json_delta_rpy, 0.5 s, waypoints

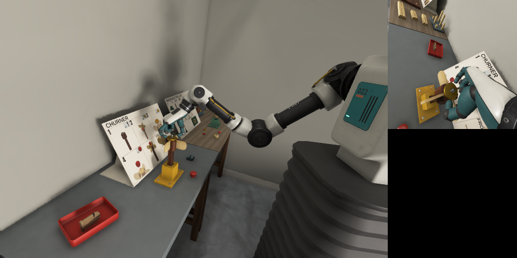R 592 -240 210, 1 1 -100, 86 51 1, 31, tips 16 15 107, 16 77 107, 6 45 63, -10 42 56, -22 42 51. Base. Camera 475 472 563, 3 -92 -38, -99 -8 11

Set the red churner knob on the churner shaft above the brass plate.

{"arm": {"position": {"x": 0.5, "y": 0.4, "z": 37.9}, "rotation": {"roll": 0.0, "pitch": -0.1, "yaw": 0.0}, "thumb": {"thumb_x": 0.0, "thumb_y": 1.0, "thumb_z": 0.0}, "index": {"index_x": 0.0, "index_y": 1.0, "index_z": 0.0}, "middle": {"middle_x": 0.0, "middle_y": -1.2, "middle_z": 11.1}, "ring": {"ring_x": 0.1, "ring_y": -1.2, "ring_z": 8.0}, "little": {"little_x": 0.8, "little_y": -2.2, "little_z": 6.6}}, "base": {"forward": -0.1, "left": -0.1, "turn_left": 0.0}}
